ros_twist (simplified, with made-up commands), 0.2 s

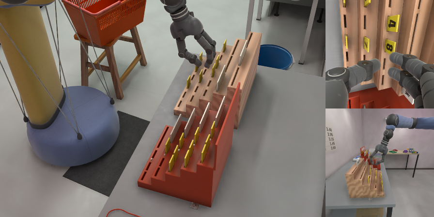R 820 -489 171, 38 -6 -92, 91 -16 38, 14, tips 0 -10 176, 15 27 178, -15 27 178. Base. Camera 938 -1644 1054, -16 71 -69, 98 18 -4

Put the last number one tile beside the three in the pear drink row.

twist: {linear: {x: 0.067, y: 0.235, z: 0.021}, angular: {x: 0.00, y: 0.00, z: 0.00}}
gripper: {position: 0.014}
thumb: {thumb_x: 0.000, thumb_y: 0.000, thumb_z: 0.000}
index: {index_x: 0.000, index_y: 0.000, index_z: 0.000}
middle: {middle_x: 0.000, middle_y: 0.000, middle_z: 0.000}
cmd_vel: {linear: {x: 0.000, y: 0.000}, angular: {z: 0.00}}
